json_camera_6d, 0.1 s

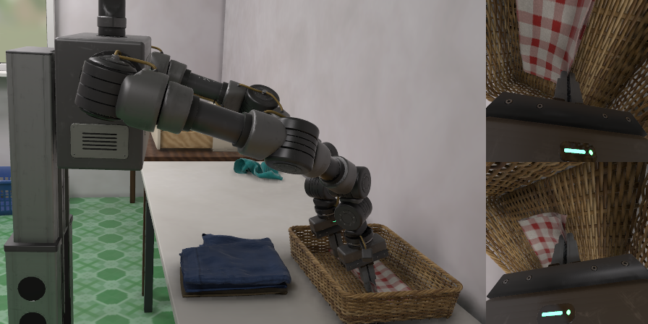R 317 307 1392, 26 92 31, -94 32 -14, 3. L 271 255 1584, 27 91 31, -94 32 -15, 3. Base. Camera 666, 6 -97 -24
{"right": {"position": [0.317, 0.307, 1.392], "rotation": [0.230, 0.249, -0.941, -0.937, 0.317, -0.145], "gripper": 0.003}, "left": {"position": [0.271, 0.255, 1.584], "rotation": [0.231, 0.249, -0.940, -0.936, 0.321, -0.145], "gripper": 0.003}, "base": [0.000, 0.000, 0.000]}

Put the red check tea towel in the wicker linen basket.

{"right": {"position": [0.310, 0.313, 1.392], "rotation": [0.229, 0.252, -0.940, -0.948, 0.275, -0.158], "gripper": 0.003}, "left": {"position": [0.264, 0.261, 1.584], "rotation": [0.231, 0.252, -0.940, -0.947, 0.279, -0.158], "gripper": 0.003}, "base": [0.000, 0.000, 0.000]}
